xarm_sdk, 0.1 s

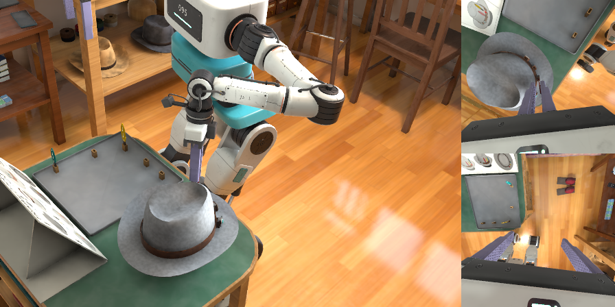R 417 -143 356, 0 0 -100, 0 -100 0, 128. L 343 406 166, 11 13 -98, -68 -71 -17, 13. Base. Camera 909 1291 1164, -46 -60 -66, -83 56 7
right.set_servo_cartesian([416.6, -142.8, 356.0, -180.0, 0.0, 0.0])
right.set_gripper_position(850)
left.set_servo_cartesian([342.6, 406.1, 166.3, -170.1, 0.5, -43.4])
left.set_gripper_position(90)
base.move(0.0, 0.0, 0.0)

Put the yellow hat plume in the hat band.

left.set_servo_cartesian([342.5, 405.7, 169.9, -170.0, 0.5, -43.3])
base.move(-0.1, 0.0, 0.0)
